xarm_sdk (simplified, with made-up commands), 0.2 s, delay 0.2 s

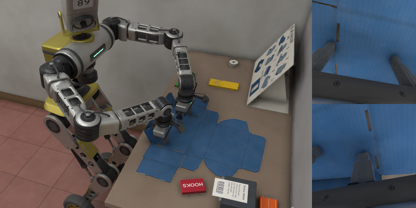R 469 -108 24, 0 16 -99, 1 -99 -16, 0. L 495 50 15, 1 0 -100, -1 -100 0, 109. Base. Camera 833 -992 985, -32 71 -63, 91 41 -1
right.set_servo_cartesian([469.2, -108.5, 23.7, -170.6, -0.2, 0.4])
right.set_gripper_position(0)
left.set_servo_cartesian([494.9, 50.5, 14.8, -180.0, -0.4, -0.4])
left.set_gripper_position(843)
base.move(0.0, 0.0, 0.0)

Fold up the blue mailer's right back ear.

right.set_servo_cartesian([542.2, -166.4, 24.5, -175.5, -0.3, 0.9])
right.set_gripper_position(3)
left.set_servo_cartesian([492.8, 50.3, -0.2, -179.9, 0.1, -1.0])
left.set_gripper_position(850)
